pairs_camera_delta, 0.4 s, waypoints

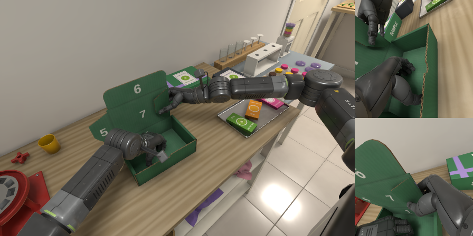R -63 -33 682, -75 66 4, -48 -59 65, 7, tips 17 32 124, 27 50 125, 5 59 123, -12 63 121, -26 56 109. L -75 139 675, 4 71 70, -41 65 -64, 69, tips 15 -4 124, 21 -88 125, 5 -86 124, -13 -88 122, -27 -90 109. Base. Camera 585, -4 -71 -70

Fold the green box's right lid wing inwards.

R: position x=+13 y=+2 z=-4 rotation rx=+0.0 ry=-0.2 rz=+0.2 grip=+3 thumb thumb_x=+0 thumb_y=-3 thumb_z=+0 index index_x=+2 index_y=+4 index_z=+0 middle middle_x=+0 middle_y=+3 middle_z=+0 ring ring_x=+0 ring_y=+4 ring_z=+0 little little_x=+0 little_y=+3 little_z=+0 | L: position x=-1 y=+13 z=+8 rotation rx=-1.4 ry=-0.1 rz=+0.3 grip=-2 thumb thumb_x=+0 thumb_y=-3 thumb_z=+0 index index_x=+1 index_y=+1 index_z=+0 middle middle_x=+0 middle_y=-2 middle_z=+0 ring ring_x=+0 ring_y=+0 ring_z=+0 little little_x=+0 little_y=-1 little_z=-1 | base forward=+0 left=+0 turn_left=+0.0
